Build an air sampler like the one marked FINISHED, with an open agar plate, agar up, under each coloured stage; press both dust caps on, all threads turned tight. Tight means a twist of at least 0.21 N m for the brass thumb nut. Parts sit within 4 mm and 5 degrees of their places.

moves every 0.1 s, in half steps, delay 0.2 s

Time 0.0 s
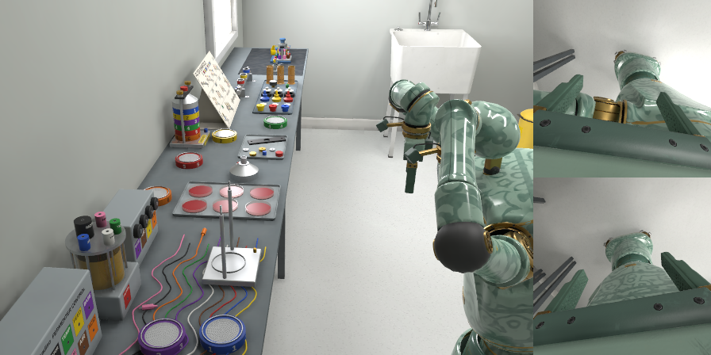C527 R591662567500600501524499597110e600625636 L596651510500600501524499597110e583630447

hold
R503496500 L503496500
R503488500e510482500 L503488500e498492503
R504476498e520466500 L503476500e498482503
R506464499500500503500e523456499 L506466499500500503500e503472502
R506456499e524452498 L506458499e510464500
R503448500e528446496 L503450500e516456499
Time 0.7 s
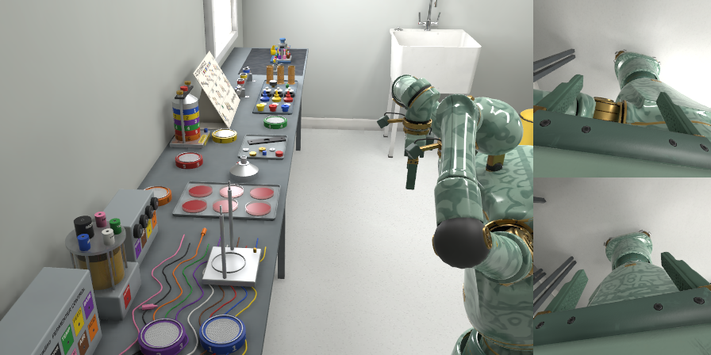C527 R591658567499600501524499597110e602622635 L597647510500600501524499597110e582628448

R502448501e528446496 L503448500e517454500
R502454501e522452497 L503454500e516458499
R500458500e521454495 L501458498e515458496
R501458498e518454496 L500458500e515458496
R501456498e518454496 L500456500e515456496
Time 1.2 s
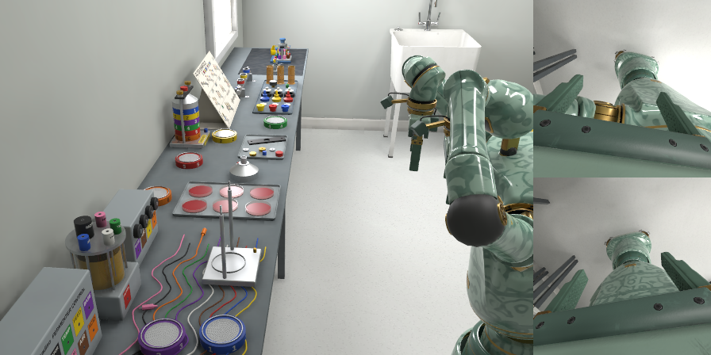C527 R592645567499600501524499597110e609608635 L597635510499600501524499597110e586617448

R501456498e518454496 L503456500e517456497
R500460500e518456496 L503460500e515458496
R500462500e515458496 L500462500e514460498
R500462500e514460498 L500462500e512460497
R502460501e515458496 L500460500e514458498
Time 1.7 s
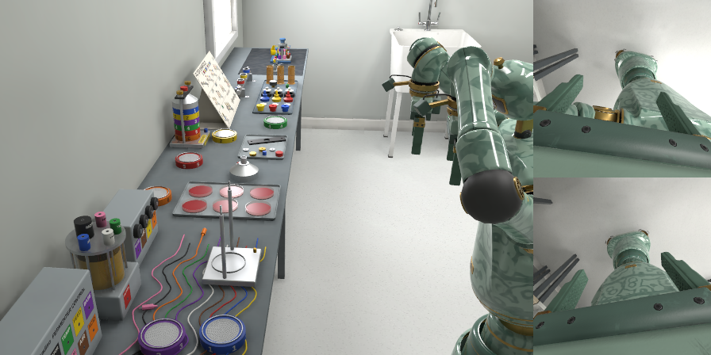C527 R592634566499600501524499597110e614596633 L598624510499600501524499597110e590605447

R502458501e515456496 L500458500e514456498
R500458500e515456496 L500458500e514456498
R498458499e514456495 L500458500500500500500e514456498
R500458500e514458495 L500458500e513456499
R500460500e512458497 L500460500e511458498
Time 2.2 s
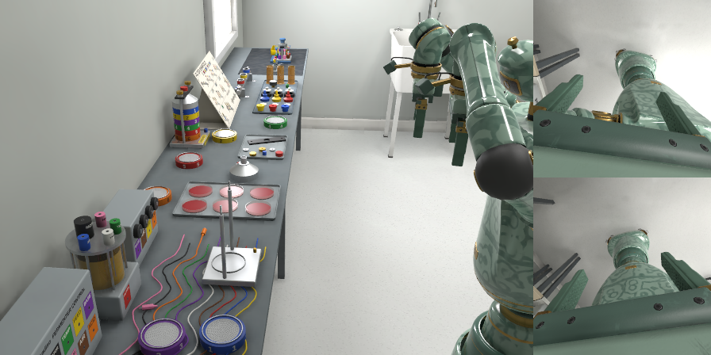C527 R592623567499600501524499597110e618584632 L597613510499600501524499597110e594594446

R500460500e512458497 L500460500e511458498
R500460500e512456497 L500458500e511456498
R499462502e510458497 L500462500e511456498
R499466502498500499500e508460499 L499468502500500500500e510460497
R499476502e506470499 L499476502e505470496
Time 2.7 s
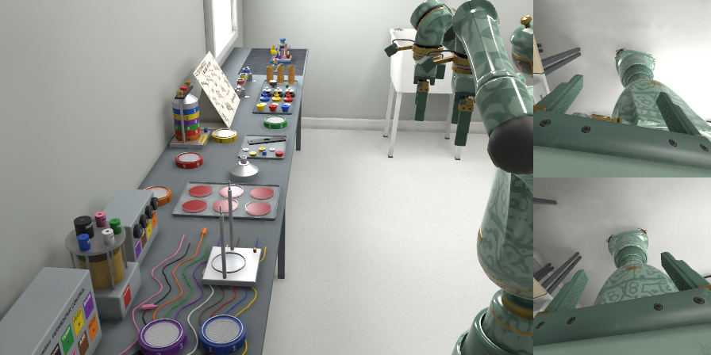C527 R591612567499600501524499597110e621573631 L597602510500600501524499597110e597583446

R499488502e503484500 L499488502e503484500
hold
hold
R501496498 L501496498500500500500
hold
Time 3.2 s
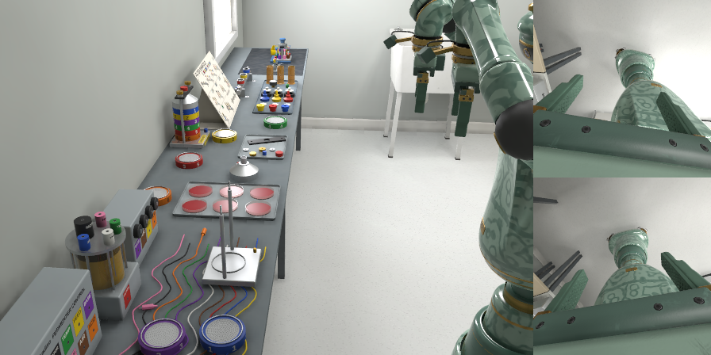C527 R591609567500600501524500597110e622567631 L596598511500600501524499597110e599576445

hold
hold
R501500498498502499500
R504500495494504498500
R504502491490506497500e502500507
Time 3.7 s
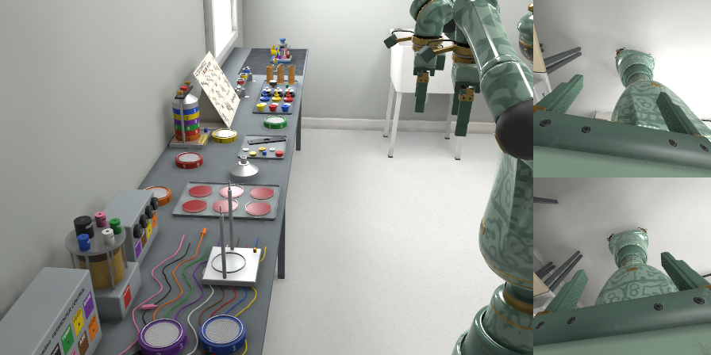C527 R591608567500600500524500597110e622566630 L596598510500600501524499597110e599576445

R505502486488508496500e507496508
R507500480482510494500e505498511
R509500474477514491500e504502515
R510498470473520490500e504504518
R510494465468524486500e506506522
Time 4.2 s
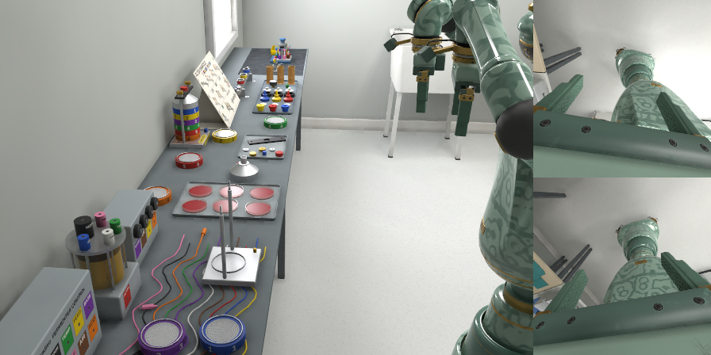C527 R592609563503599488532510594110e623567632 L596598510500600501524499597110e599576445

R510486460463528483500e507508525
R510478455458534476500e508508526
R508470452454540471500e510508527
R502458450450546466500e510508530
R495446452448552459500e511510533
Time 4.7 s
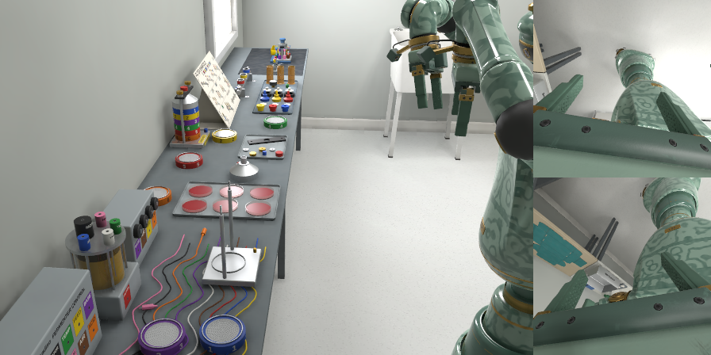C527 R595606552512588455558531575110e625568638 L596598510500600501524499597110e599576445

R485434457444556451500e512512534
R470424466441562445500e514514535
R453416480440566436500e516514536
R435414497436568428500e516516536
R418418517434570422500e517518537
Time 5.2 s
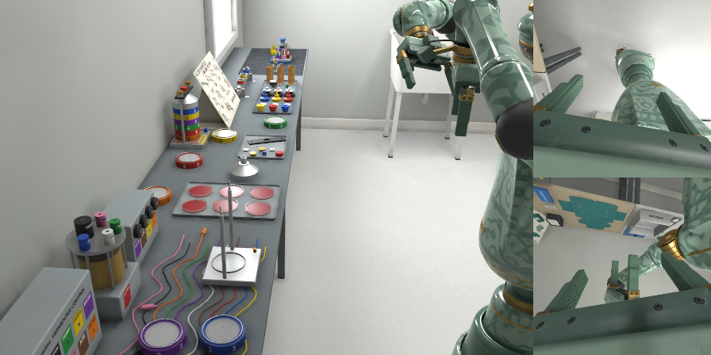C527 R590590541507551414596520519110e628570646 L596598510500600501524499597110e599576445

R400428541433572416500e517520537
R389444567432574410500
R383470592431574408500
R382498614430574406500
R389528632431574405500
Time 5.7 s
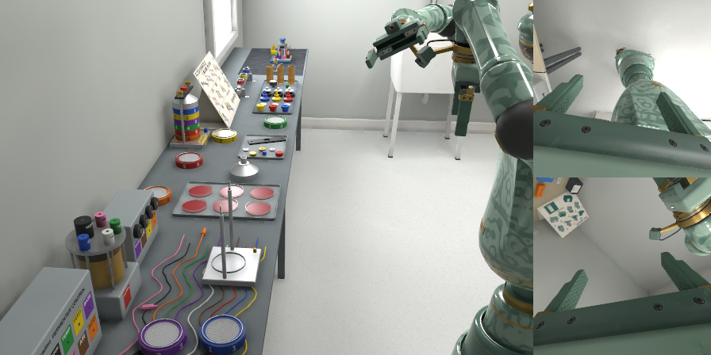C527 R565572550463504407574441467110e632575655 L596598510500600501524499597110e599576445

R405558643431576405500e525516531
R428588648433576409500
R450616657437578409500
R467632667439580413500
R483646676443584416500e519522524
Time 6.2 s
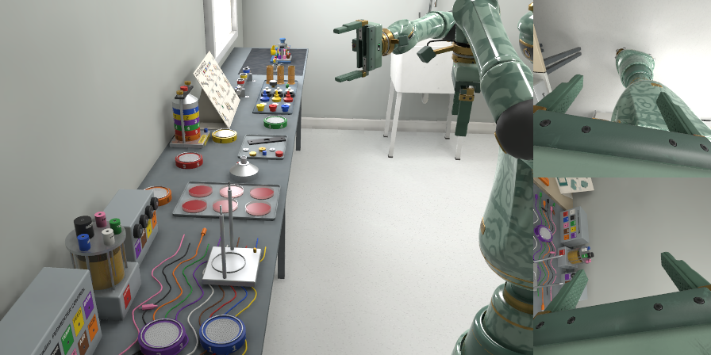C527 R540586586415514450483402502110e638580664 L596598510500600501524499597110e599576445

R505656672446584418500
R533656658450582423500
R560646638456580428500
R576630616464574434500e514522518
R587616594469568438500
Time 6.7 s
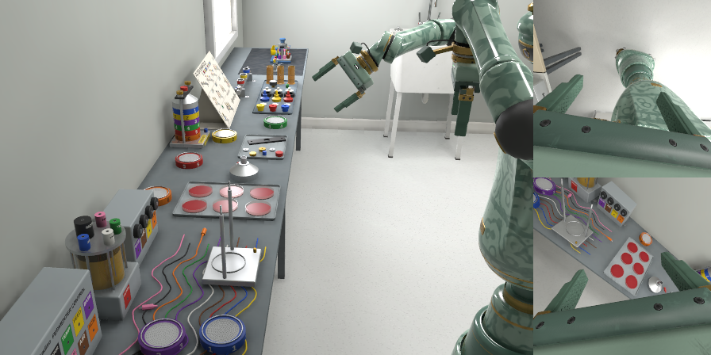C527 R541626630424565496453449572110e644586671 L596598511500600501524499597110e599576445

R592602575471562442500
R592582557476554448500
R587566544480548453500e512516511
R581552532484540458500e512516511
R569542524486534465500e507512508
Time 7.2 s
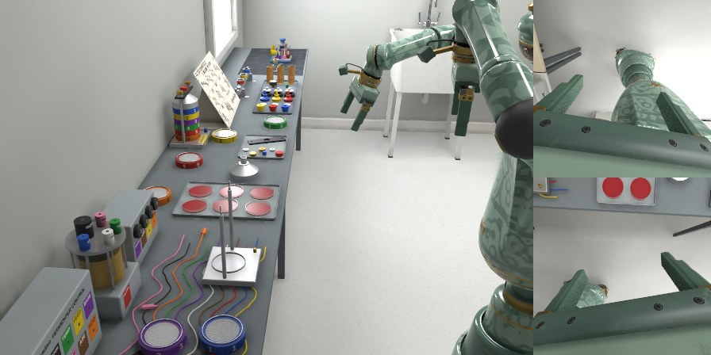C527 R565653651468595506488490599110e648590675 L596598511500600501524499597110e599576445

R559530518490528470500e506506505
R548522513493522475500e505506504
R532514506495514484500
R520508503497508490500
R510502503499504494500
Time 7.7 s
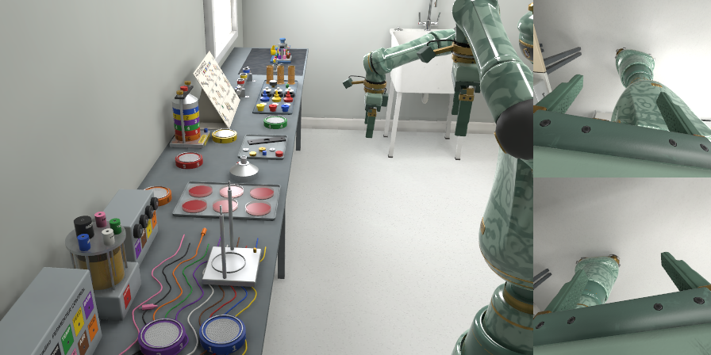C527 R581662657497600501514499599110e651594677 L596598510500600501524499597110e599576445

hold
hold
R501500498
L502500501
L502502501500500497500
L503504502500498493500
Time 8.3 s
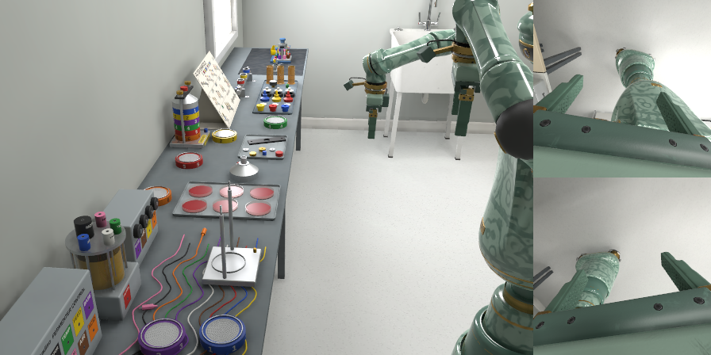C527 R582662657500600500517500599110e651594677 L596598510500600501524499597110e599576445

L505508506503496490500e494504501
L508512509502496487500e494506501
L512514511503494482500e492508501
L514516515505492476500e489512502
L516516519506488472500e488514503
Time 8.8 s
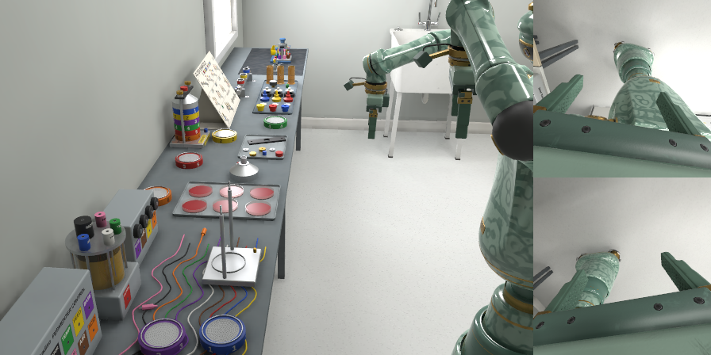C527 R582662657500600500516500599110e651594677 L597599512507600502522496597110e598577446

L521518523505486469500e485518504
R500498500 L524516525504484464500e484518505
R500498500 L528514530505480456500e483520503
L530510534505476452500e482526501
L529504538503472448500e480528503
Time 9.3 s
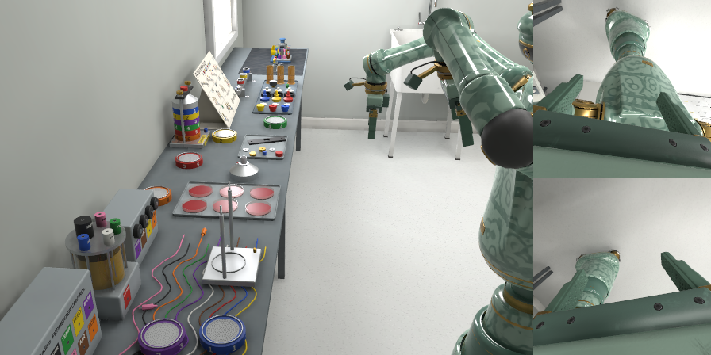C527 R582662657500600500516500599110e651594677 L602604517533594508509488599110e594581447

L528496543501468441500e480530503
L525488548498464434500e482532501
L518480553495460429500e482536501
L506472556490456423500e482538501
L489464562485454415500e483540500
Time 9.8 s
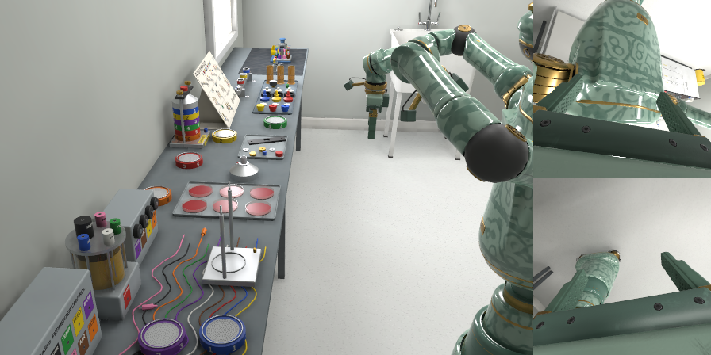C527 R582662657500600500516500599110e651594677 L609604528570567524477490597110e589588448

L472462566479452407500
L450466568472452403500
L428474568467452396500
L404488571463452388500
L382510572456454384500
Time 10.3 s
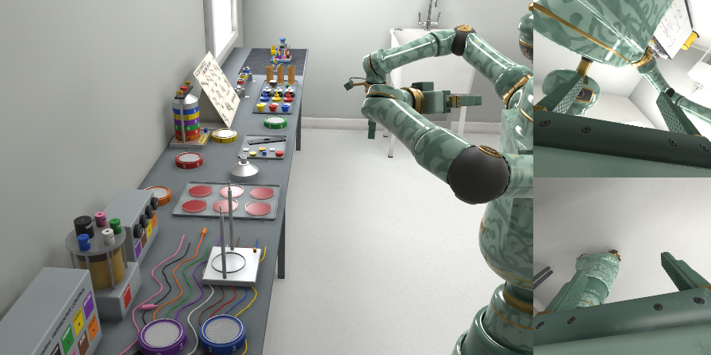C527 R582662657500600500516500599110e651594677 L604596545585508552449538577110e584598449

L366538575452456380500
L362570577447456379500e487546511
L373600575447458387500e487542515
L395618572446462398500e486532519
L424622566444466414500e484518528
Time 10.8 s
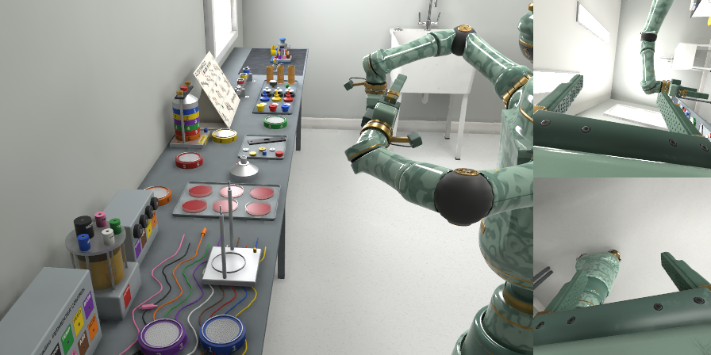C527 R582662657500600500516500599110e651594677 L572601564538467586503594535110e580609451

L449624559443470426500e484512533
L470622548444472434500e484508535
L484624535444474441500e485508534
L498620523445474447500e486506537
L507616510445474450500e486506539
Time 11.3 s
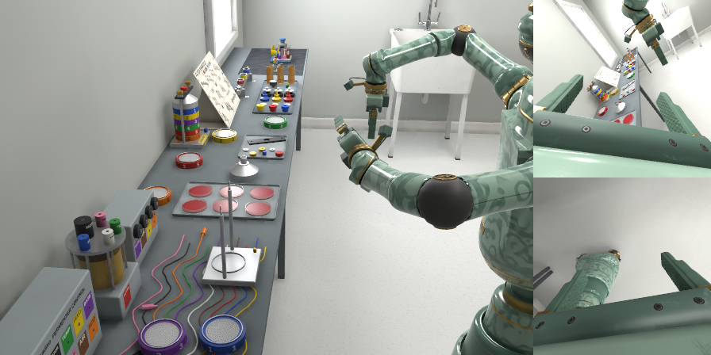C527 R582662657500600500516500599110e651594677 L552633581494502600568573502110e576615459

L518612499445474453500e487506538
L528606486445476457500e488504536
L532596476447476461500e490502537
L538586468446478465500e490502540
L541576461447480471500e492504538
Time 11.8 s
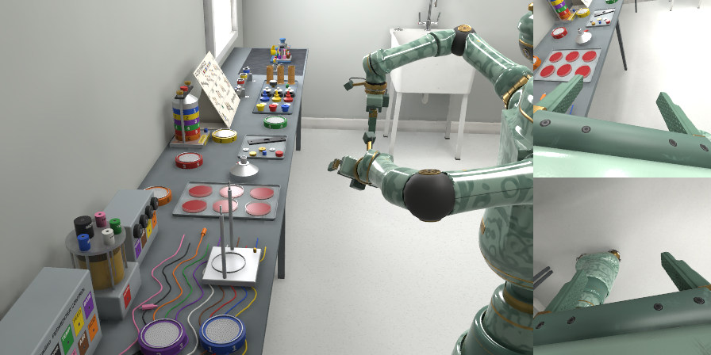C527 R582662657500600500516500599110e651594677 L555664584486553584595532495110e572617469

L542566456451482476500e494504532
L542556454453484480500e495504531
L539544454455486484500e495502531
L536534454459488488500e496502529
L530526455462490492500e497502525
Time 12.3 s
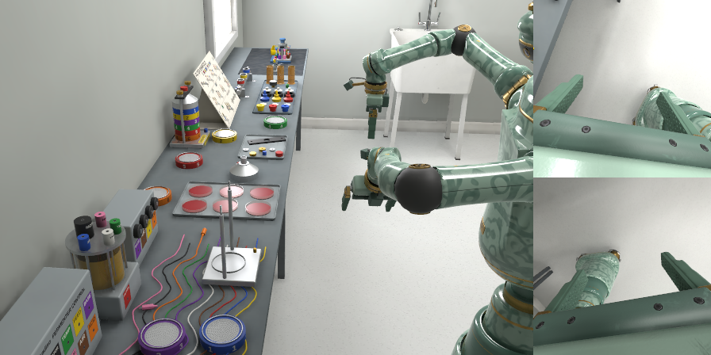C527 R582662657500600500516500599110e651594677 L565684575494587549600504506110e570618477

L528520458465492494500e497502528
L523516462469492495500e498502523
L519510467474494498500e499502519
L517506470478496499500e500504517
L515504476481498499500e499502514
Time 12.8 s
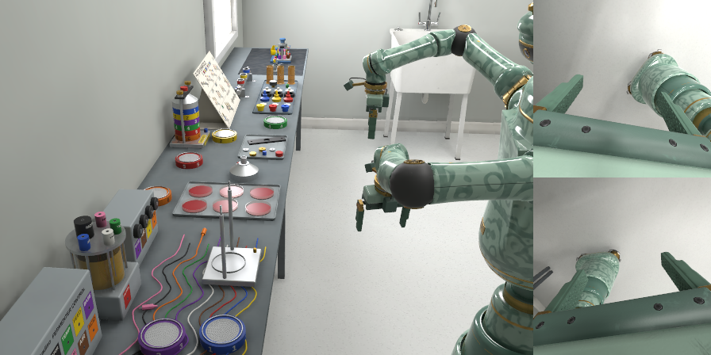C527 R582662657500600500516500599110e651594677 L574692564499598517599498515110e569619484

L511502481486498499500e501504513
L508502486488498499500e500502510
L504500491493500500500e500500507
hold
hold
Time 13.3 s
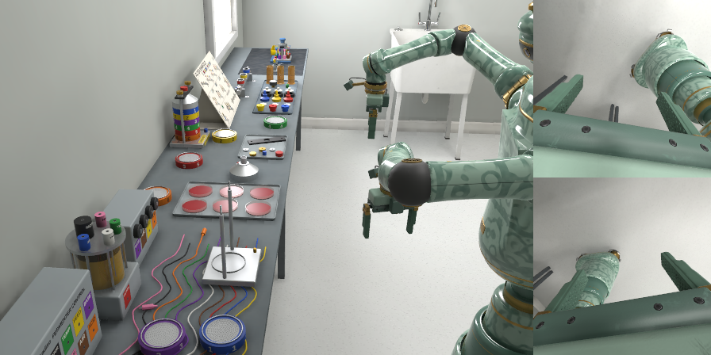C527 R582662657500600500516500599110e651594677 L577693558500600502598499518110e569620487

hold
R497494508500500500495
R493488520e498512503
R484480538e495516504
R477474555
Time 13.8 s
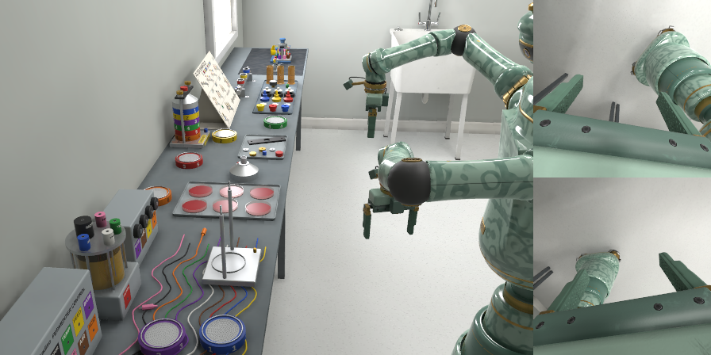C527 R582662658500600500516500599105e651594677 L577693557500600500598500518110e569620487

R474470563
R475468561
R481476546
R489486529
R495492511
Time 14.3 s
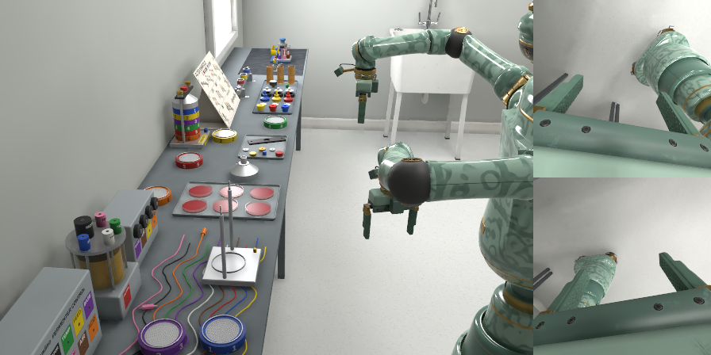C527 R575654673500600500516500599105e648595677 L577693557500600500598500518110e569620487

hold
R500498500
hold
hold
B502498501
B505494502
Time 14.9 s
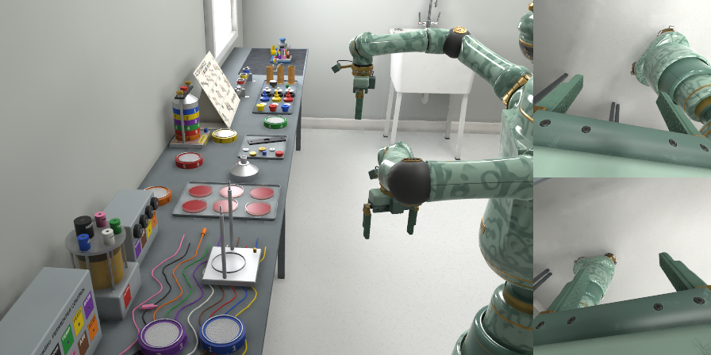C527 R574653675500600500516500599105e647595676 L577693557500600500598500518110e569620487

B509489504
L500500503 B512485506
B516481507
B519478508
B521475510
